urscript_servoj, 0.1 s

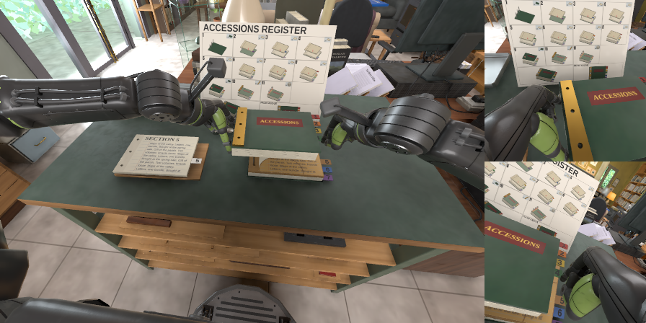R joints 75 52 -63 129 48 -87 81, 479 -156 96, 19 20 -96, 98 -14 17, 0, tips 21 44 80, 15 59 127, 6 44 75, -10 40 66, -20 34 61. L joints 105 50 -99 122 65 -55 108, 481 71 103, 3 -59 -81, -98 -19 10, 59, tips -8 2 121, 11 -100 125, 6 -44 70, -10 -41 62, -21 -40 57. Torso joints 326. Base. Head 7 49. Camera 101 9 431, 65 8 -75, 12 -99 0
servoj([1.3077, 0.9093, -1.1063, 2.2529, 0.8296, -1.5211, 1.4135]) # right
rq_move(255) # right
set_thumb([0.021, 0.044, 0.080]) # right
set_index([0.015, 0.059, 0.127]) # right
set_middle([0.006, 0.044, 0.075]) # right
set_ring([-0.010, 0.040, 0.066]) # right
set_little([-0.020, 0.034, 0.061]) # right
servoj([1.8261, 0.8690, -1.7277, 2.1274, 1.1282, -0.9617, 1.8855]) # left
rq_move(99) # left
set_thumb([-0.008, 0.002, 0.121]) # left
set_index([0.011, -0.100, 0.125]) # left
set_middle([0.006, -0.044, 0.070]) # left
set_ring([-0.010, -0.041, 0.062]) # left
set_little([-0.021, -0.040, 0.057]) # left
set_torso([0.326])
set_base([0.000, 0.000, 0.0000])
set_head([0.1204, 0.8517])

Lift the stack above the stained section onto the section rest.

servoj([1.3308, 0.7744, -1.1399, 2.2562, 0.7924, -1.5843, 1.4764]) # right
set_index([0.017, 0.048, 0.125]) # right
set_middle([0.006, 0.043, 0.074]) # right
servoj([1.8457, 0.9613, -1.7486, 2.1611, 1.1591, -0.9039, 1.8228]) # left
rq_move(94) # left
set_thumb([0.015, 0.006, 0.125]) # left
set_index([0.015, -0.096, 0.127]) # left
set_little([-0.021, -0.040, 0.056]) # left
set_base([0.000, 0.000, -0.0003])
